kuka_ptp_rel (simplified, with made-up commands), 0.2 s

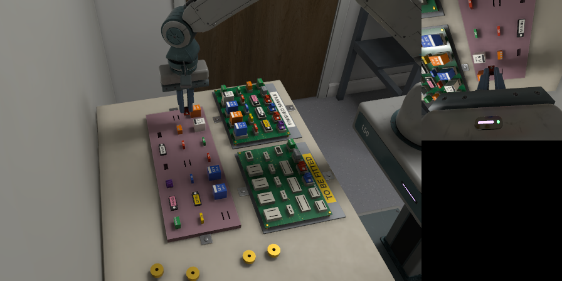R joints 14 44 -11 86 10 51 -118, 602 -214 59, 0 0 -100, 100 -1 0, 11. Torso joints 546. Base. Camera 711 566 730, -15 -69 -71, -98 22 0

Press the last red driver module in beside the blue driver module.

PTP_REL {A1 -3.15, A2 -4.80, A3 -0.03, A4 9.28, A5 -0.22, A6 -4.49, A7 2.10}
GRIP(0.0)
